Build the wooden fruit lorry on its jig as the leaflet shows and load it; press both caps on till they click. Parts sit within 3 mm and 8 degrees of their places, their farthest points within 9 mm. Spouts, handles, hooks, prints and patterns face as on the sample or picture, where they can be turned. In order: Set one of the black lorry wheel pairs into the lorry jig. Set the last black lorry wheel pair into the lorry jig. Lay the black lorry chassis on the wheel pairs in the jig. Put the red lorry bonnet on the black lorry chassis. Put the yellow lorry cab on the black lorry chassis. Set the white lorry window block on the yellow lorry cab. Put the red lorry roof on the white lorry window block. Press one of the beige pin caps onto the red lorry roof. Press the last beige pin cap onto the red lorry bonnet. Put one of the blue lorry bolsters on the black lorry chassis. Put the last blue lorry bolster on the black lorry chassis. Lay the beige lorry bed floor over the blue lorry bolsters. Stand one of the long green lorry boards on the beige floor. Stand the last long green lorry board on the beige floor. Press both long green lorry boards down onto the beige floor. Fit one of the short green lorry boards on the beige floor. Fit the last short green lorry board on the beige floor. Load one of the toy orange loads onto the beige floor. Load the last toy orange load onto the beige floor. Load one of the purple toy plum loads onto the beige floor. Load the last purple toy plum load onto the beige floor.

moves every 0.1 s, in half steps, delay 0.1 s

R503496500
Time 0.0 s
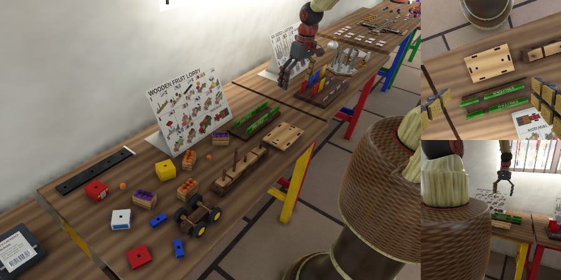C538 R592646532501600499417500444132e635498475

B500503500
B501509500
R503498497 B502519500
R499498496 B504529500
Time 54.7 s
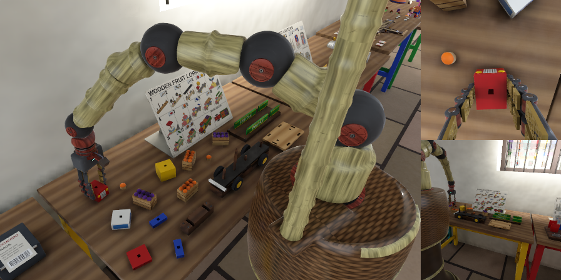C538 R406709439500600500451500413052e480567417

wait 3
R503494500
hold
hold
R504484499
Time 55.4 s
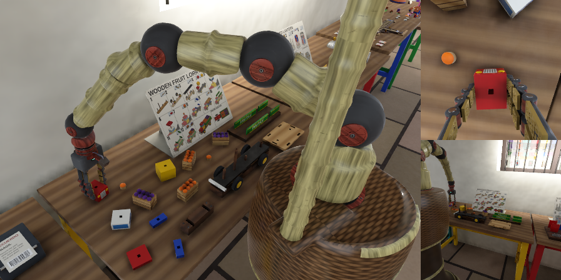C538 R406709440500600500451500413051e480566417

R507472499
R517452500500502500500
R535440502500506497500
R565434507500518500500
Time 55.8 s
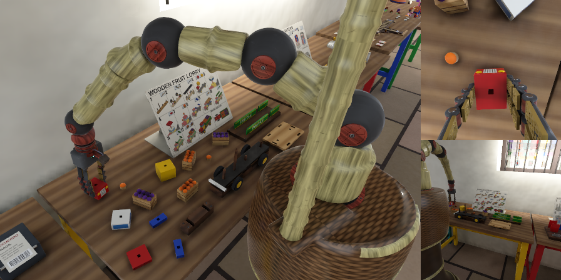C538 R407705440500600500451500413051e481562417

R597440510499530499500
R623452513499544499500
R630462515499556499500
R635472515500568497500
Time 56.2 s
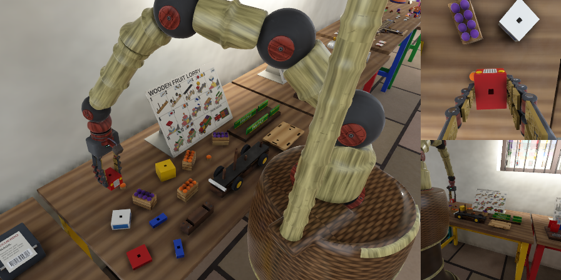C538 R424693441499600500436499424051e490544418

R634474514500572497500
R634474514500574497500
R637474514499574499500
R637474514499574499500
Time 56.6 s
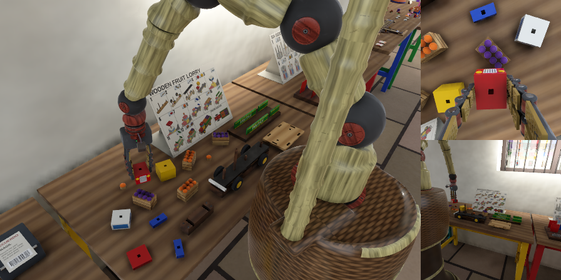C538 R450688444499600500407499463051e503530421

R637472516499574499500
R635474515500574497500
R635474515500574497500
R635474515500570497500
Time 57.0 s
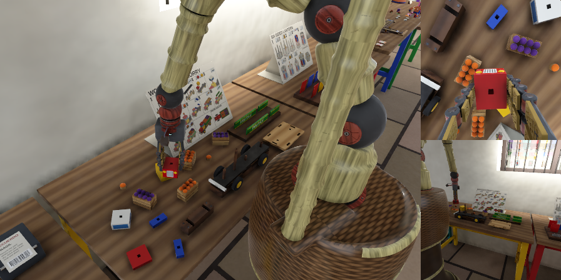C538 R477683447499600500401499513051e517519425

R635474515499564499500
R631478513499552499500
R623482513500538497500
R603490513500524497500
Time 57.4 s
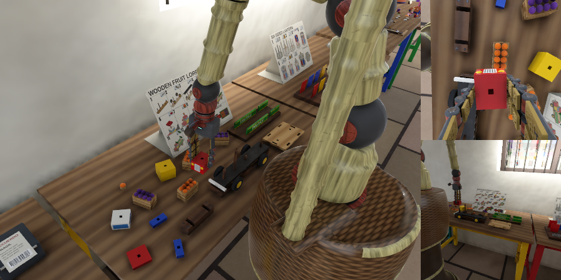C538 R504679450499600499416499555051e532511428

R580500509500512497500
R549508506501504499500
R524512502
R508510500
